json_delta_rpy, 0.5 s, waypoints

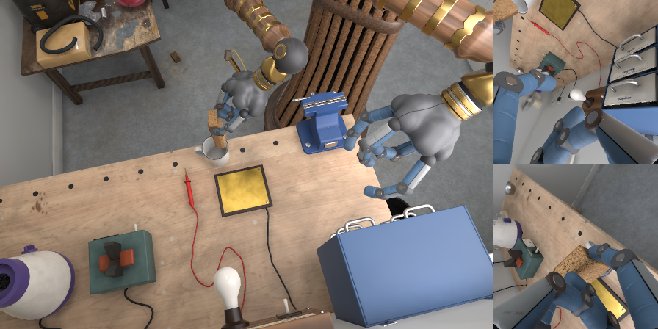R 651 -125 226, 50 -48 -72, -32 67 -67, 0, tips 0 32 116, 39 2 187, 0 -8 151, -39 2 186. L 681 266 446, 55 -37 -74, -45 62 -65, 0, tips 0 -35 117, 53 0 179, 0 3 155, -52 0 179. Camera 991 217 1047, -30 -22 -93, -54 84 -3

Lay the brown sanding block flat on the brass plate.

{"right": {"position": {"x": -20.8, "y": 3.2, "z": -1.1}, "rotation": {"roll": 14.6, "pitch": -3.0, "yaw": -16.6}, "thumb": {"thumb_x": 0.0, "thumb_y": 0.8, "thumb_z": 1.8}, "index": {"index_x": -6.1, "index_y": -0.1, "index_z": -1.5}, "middle": {"middle_x": 0.2, "middle_y": -5.6, "middle_z": -4.6}, "ring": {"ring_x": 6.0, "ring_y": -0.2, "ring_z": -1.5}}, "left": {"position": {"x": 0.1, "y": 0.0, "z": 0.0}, "thumb": {"thumb_x": 0.0, "thumb_y": -0.1, "thumb_z": 4.6}, "index": {"index_x": 0.3, "index_y": 0.0, "index_z": 0.3}, "middle": {"middle_x": 0.3, "middle_y": 5.3, "middle_z": -3.3}, "ring": {"ring_x": -0.1, "ring_y": 0.0, "ring_z": -0.1}}}
